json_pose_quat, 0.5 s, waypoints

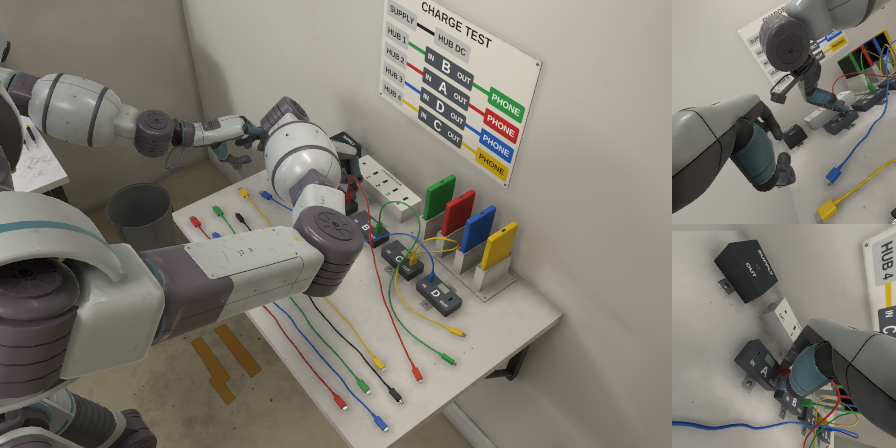R 733 145 848, -7 -49 -87, 100 -1 -8, 0, tips 24 46 152, 23 76 156, 9 54 83. L 612 351 899, 56 -15 -82, -79 22 -57, 13, tips 24 -35 133, 26 -82 135, 9 -54 92. Base. Camera 73 -696 1882, 41 55 -73, 80 -60 0
{"right": {"position": [0.733, 0.145, 0.848], "rotation": [0.154, 0.679, 0.688, -0.207], "gripper": 0.000, "thumb": [0.024, 0.046, 0.152], "index": [0.023, 0.076, 0.156], "middle": [0.009, 0.054, 0.083]}, "left": {"position": [0.612, 0.351, 0.899], "rotation": [0.184, -0.578, 0.758, -0.239], "gripper": 0.013, "thumb": [0.024, -0.035, 0.133], "index": [0.026, -0.082, 0.135], "middle": [0.009, -0.054, 0.092]}, "base": [0.000, 0.000, 0.000]}

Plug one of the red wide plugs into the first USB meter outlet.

{"right": {"position": [0.732, 0.145, 0.846], "rotation": [0.151, 0.678, 0.688, -0.209], "thumb": [0.023, 0.045, 0.152], "index": [0.023, 0.077, 0.156], "middle": [0.009, 0.054, 0.084]}, "left": {"position": [0.612, 0.351, 0.898], "thumb": [0.024, -0.034, 0.133]}}
